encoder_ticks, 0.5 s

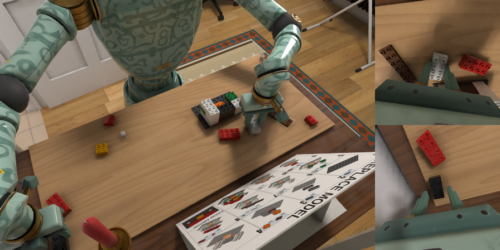R joints 90 51 -65 52 -145 117 143, 611 -503 842, -1 1 -100, 8 100 0, 46. L joints 82 25 -66 90 115 -128 -95, 562 122 815, 0 0 -100, -33 -95 0, 30. Torso joints 199. Base. Camera 864 -292 1470, -50 28 -82, 49 87 0
3076,2626,1311,2636,398,3384,3679,46,2980,2330,1293,3067,3351,589,966,30,199,0,0,2048

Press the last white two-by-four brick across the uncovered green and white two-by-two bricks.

3077,2626,1311,2636,398,3384,3679,46,3128,2384,1213,3205,3527,577,1215,1,199,0,0,2048
